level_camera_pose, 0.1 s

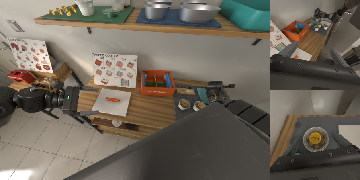R 718 634 433, 71 69 10, 13 0 -99, 108. L -188 374 225, 87 43 24, 20 13 -97, 110. Base. Camera 699, 0 79 61, 100 0 0
R679659358571569510513500401108 L453593306587543524520513403110 B500500500

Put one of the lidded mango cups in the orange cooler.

R680659358571569510513500401108
